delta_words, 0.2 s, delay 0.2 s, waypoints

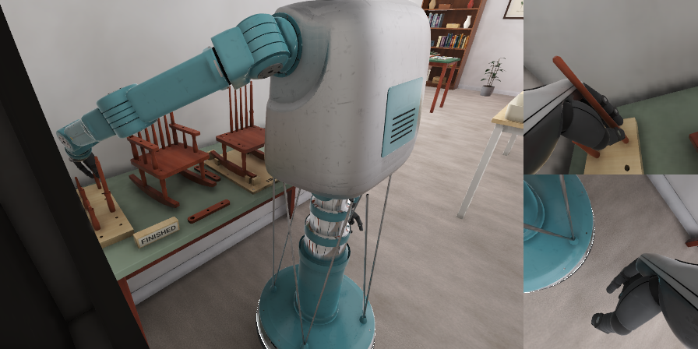R 408 802 946, 50 75 -44, -56 67 50, 24, tips 15 19 124, 16 74 126, 6 43 74. L -563 460 825, 14 96 26, 89 0 -46, 4, tips 16 -36 124, 24 -54 125, 6 -57 125. Base. Camera 1260, 0 49 87, 100 0 0

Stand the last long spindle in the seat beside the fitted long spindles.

R right 0 open 1t500500501i500500500m500500501 L up 30 close 4t500495498i499502499m500504498 B501500500
